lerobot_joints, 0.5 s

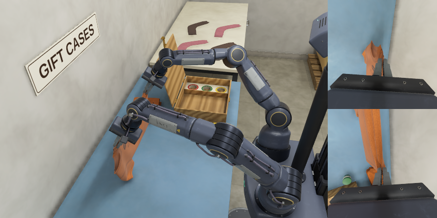R joints 3 42 29 54 -48 66 -69, 693 -198 323, 50 0 -87, 87 0 50, 4. L joints -4 41 15 53 -38 63 -72, 696 187 323, 50 0 -87, 87 0 50, 4. Torso joints 510. Base. Camera 280 912 1113, 22 -76 -61, -97 -25 -5
{"right_j1.pos": 3.3, "right_j2.pos": 42.0, "right_j3.pos": 28.6, "right_j4.pos": 54.3, "right_j5.pos": -48.3, "right_j6.pos": 66.0, "right_j7.pos": -68.7, "right_grip.pos": 3, "left_j1.pos": -4.1, "left_j2.pos": 41.3, "left_j3.pos": 14.7, "left_j4.pos": 53.2, "left_j5.pos": -37.9, "left_j6.pos": 63.1, "left_j7.pos": -72.1, "left_grip.pos": 3, "t1.pos": 510.3, "forward.pos": 0.0, "left.pos": 0.0, "turn_left.pos": 0.0}

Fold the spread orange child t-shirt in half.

{"right_j1.pos": 7.5, "right_j2.pos": 34.3, "right_j3.pos": 28.0, "right_j4.pos": 72.7, "right_j5.pos": -48.1, "right_j6.pos": 56.5, "right_j7.pos": -61.9, "right_grip.pos": 1, "left_j1.pos": -2.5, "left_j2.pos": 33.4, "left_j3.pos": 13.3, "left_j4.pos": 71.9, "left_j5.pos": -39.2, "left_j6.pos": 53.2, "left_j7.pos": -65.6, "left_grip.pos": 1, "t1.pos": 510.2, "forward.pos": 0.0, "left.pos": 0.0, "turn_left.pos": 0.0}
